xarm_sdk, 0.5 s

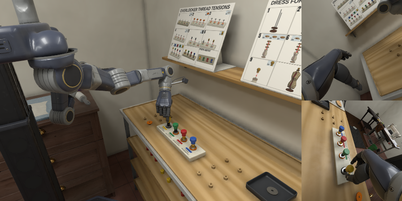R 522 -39 88, 0 0 -100, -59 -81 0, 22, tips 15 21 124, 15 73 125, 6 43 74, -10 40 66, -21 39 60. L 398 352 201, 50 -1 -87, -87 0 -50, 96, tips 15 12 123, 21 -106 124, 4 -106 125, -13 -107 122, -28 -104 102. Base. Camera 93 -819 589, 36 84 -41, 90 -43 -8
right.set_servo_cartesian([521.5, -38.5, 87.9, -180.0, 0.0, -36.2])
right.set_gripper_position(196)
right.move_thumb(14.9, 20.9, 124.4)
right.move_index(14.9, 72.8, 125.1)
right.move_middle(6.3, 43.2, 74.0)
right.move_ring(-9.7, 40.3, 65.9)
right.move_little(-21.5, 39.1, 59.7)
left.set_servo_cartesian([398.4, 351.9, 201.1, -150.1, -0.2, -90.2])
left.set_gripper_position(850)
left.move_thumb(15.0, 12.0, 123.1)
left.move_index(21.1, -105.7, 124.2)
left.move_middle(4.0, -106.2, 125.3)
left.move_ring(-12.5, -106.9, 121.6)
left.move_little(-28.2, -104.4, 102.2)
base.move(0.0, 0.0, 0.0)

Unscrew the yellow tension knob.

right.set_servo_cartesian([522.0, -38.6, 87.6, -180.2, 0.0, -34.1])
right.set_gripper_position(109)
right.move_thumb(15.0, 28.4, 124.4)
right.move_index(15.1, 66.3, 125.2)
right.move_middle(6.2, 43.2, 73.9)
right.move_ring(-9.7, 40.3, 65.7)
right.move_little(-21.3, 39.1, 59.8)
left.set_servo_cartesian([398.9, 351.9, 200.9, -150.1, -0.1, -90.3])
